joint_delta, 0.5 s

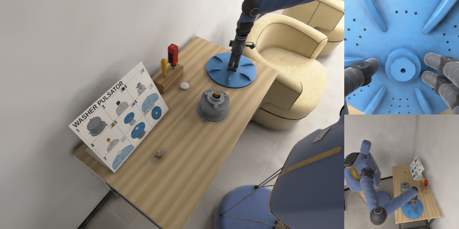R joints 123 65 -133 115 -73 7 25, 637 -491 48, 0 1 -100, -34 94 1, 65, tips 0 -45 177, 15 43 178, -15 44 178. Torso joints 602. Base. Camera 334 503 940, 34 -45 -82, -80 -60 0

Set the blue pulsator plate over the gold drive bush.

R500500500500500500499484t500509500i500492500m500491500 B500500500
